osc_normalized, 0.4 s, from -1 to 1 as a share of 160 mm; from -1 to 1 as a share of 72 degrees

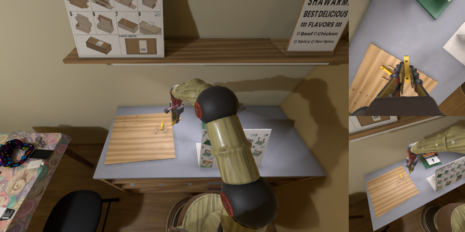R 604 323 155, 1 1 -100, -62 -79 -1, 13. Base. Camera 52 213 932, 60 13 -79, 22 -98 0

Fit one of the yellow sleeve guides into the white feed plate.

[0.207, -0.547, 0.059, -0.003, 0.001, 0.137, 1.00, 0.000, 0.000, 0.000]
